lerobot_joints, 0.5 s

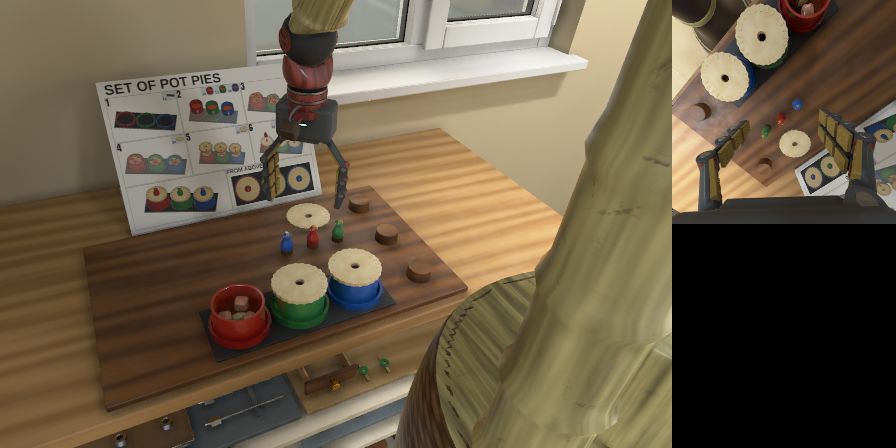R joints -10 20 52 72 0 36 44, 609 103 150, 0 0 -100, 56 83 0, 108. Torso joints 429. Base. Camera -113 337 651, 74 -31 -59, -34 -94 6
{"j1.pos": -10.0, "j2.pos": 20.5, "j3.pos": 51.7, "j4.pos": 71.6, "j5.pos": -0.1, "j6.pos": 36.2, "j7.pos": 43.8, "grip.pos": 82, "t1.pos": 429.3, "forward.pos": 0.0, "left.pos": 0.0, "turn_left.pos": 0.0}

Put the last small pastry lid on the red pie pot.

{"j1.pos": -5.4, "j2.pos": 40.1, "j3.pos": 43.7, "j4.pos": 54.4, "j5.pos": -0.4, "j6.pos": 41.2, "j7.pos": 39.5, "grip.pos": 82, "t1.pos": 429.2, "forward.pos": 0.2, "left.pos": 0.1, "turn_left.pos": 0.0}
